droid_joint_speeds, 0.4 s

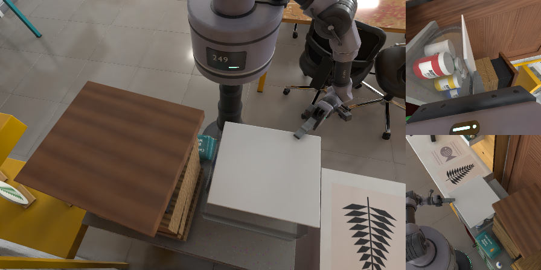R joints -77 105 57 -111 118 34, 353 298 1079, 84 -54 0, 0 0 100, 6. Torso joints 495. Camera 814 124 1841, -45 -18 -87, -24 97 -7

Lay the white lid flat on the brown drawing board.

[-0.01, -0.37, 0.46, 0.02, -0.04, 0.11, 1.00, 0.000]
